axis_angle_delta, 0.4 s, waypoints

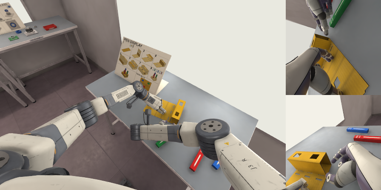R 515 -19 899, 79 -20 -58, -18 -98 9, 17, tips 15 25 124, 15 69 125, 7 44 73, -10 41 66, -22 39 60. L 618 76 864, 40 -23 -89, 40 91 -5, 88, tips 9 5 124, 20 -98 125, 7 -98 126, -10 -41 65, -21 -40 58. Camera 118 22 1559, 63 19 -75, 29 -96 0

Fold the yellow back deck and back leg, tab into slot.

right position: -1.7 0.0 2.7; rotation: 0.85 0.28 -0.45 4.5; gripper: 1.6; thumb: 0.0 0.0 0.0; index: 0.0 0.0 0.0; middle: 0.0 0.0 0.1; ring: 0.0 0.0 0.0; little: 0.0 0.0 0.0
left position: 0.1 0.1 -1.8; rotation: 0.65 0.75 -0.09 0.9; gripper: 8.7; thumb: 0.6 -0.1 0.1; index: 0.4 0.0 0.1; middle: 0.0 0.0 0.0; ring: 0.0 0.0 0.0; little: 0.1 0.0 -0.1
